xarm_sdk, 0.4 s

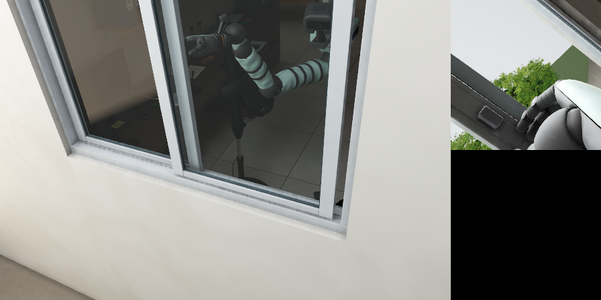R 718 -294 1795, 98 22 2, 22 -98 0, 21, tips 15 29 124, 22 65 125, 5 64 125, -12 64 122, -32 66 109. Base. Camera 1805 488 2391, -68 -42 -61, -47 88 -8
arm.set_servo_cartesian([717.7, -293.7, 1794.9, -6.0, -88.8, -161.2])
arm.set_gripper_position(182)
arm.move_thumb(15.3, 28.8, 124.2)
arm.move_index(22.1, 64.7, 124.8)
arm.move_middle(5.0, 64.2, 125.0)
arm.move_ring(-12.3, 64.4, 121.9)
arm.move_little(-32.0, 65.6, 109.4)
base.move(0.0, 0.0, 0.0)

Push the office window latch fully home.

arm.set_servo_cartesian([721.0, -287.4, 1823.5, -1.7, -88.8, -165.7])
arm.set_gripper_position(180)
arm.move_thumb(15.3, 29.6, 123.9)
arm.move_index(21.7, 64.8, 124.8)
arm.move_middle(5.0, 64.2, 124.9)
arm.move_ring(-12.1, 64.5, 121.9)
base.move(0.1, -0.2, 0.0)
